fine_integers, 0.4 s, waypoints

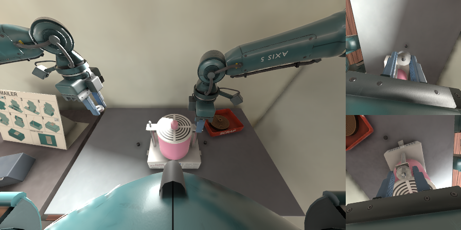R 380 -93 231, -1 -1 -100, -100 7 1, 41. L 403 255 288, 0 0 -100, 99 -14 0, 28. Base. Head 0 46. Camera 110 0 557, 70 0 -72, 0 -100 0
38007,-9313,23119,21303,-22939,-19,4083,40338,25535,28823,-23726,-20568,70,2786,0,0,0,0,8012

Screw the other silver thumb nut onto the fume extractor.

37994,-9341,23097,24889,-18988,16,4083,40311,25516,28853,-23726,-20568,64,144,39,0,-3,-1,8008
